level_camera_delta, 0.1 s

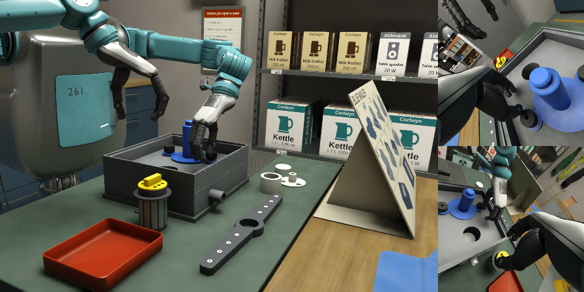R -155 133 721, 0 100 -1, 100 0 4, 49, tips 15 15 125, 24 79 125, 6 79 125. L -24 242 825, 0 100 0, 46 0 89, 29, tips 17 -28 123, 24 -73 125, 7 -73 125. Base. Camera 348, 1 26 96, 100 -3 0

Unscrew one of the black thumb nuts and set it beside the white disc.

R500500500500500500499t500500500i500500500m500500500 L513501510500500500505t495506501i500500500m500500500 B500500500
